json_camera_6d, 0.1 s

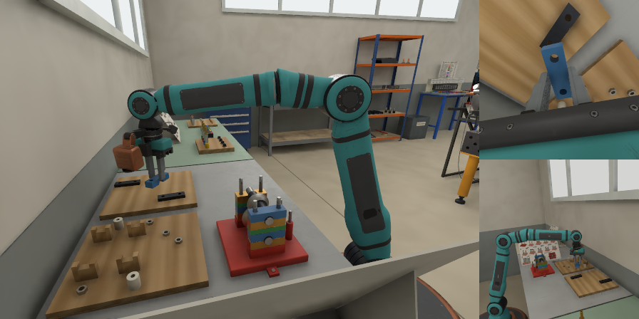R -264 49 784, 1 94 34, 94 11 -33, 28. Base. Camera 1282, -1 -94 -34
{"arm": {"position": [-0.264, 0.049, 0.784], "rotation": [0.350, -0.325, 0.879, 0.937, 0.111, -0.332], "gripper": 0.028}, "base": [0.000, 0.000, 0.000]}

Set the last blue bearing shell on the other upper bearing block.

{"arm": {"position": [-0.206, 0.039, 0.756], "rotation": [0.519, -0.291, 0.804, 0.855, 0.168, -0.491], "gripper": 0.000}, "base": [0.000, 0.000, 0.000]}
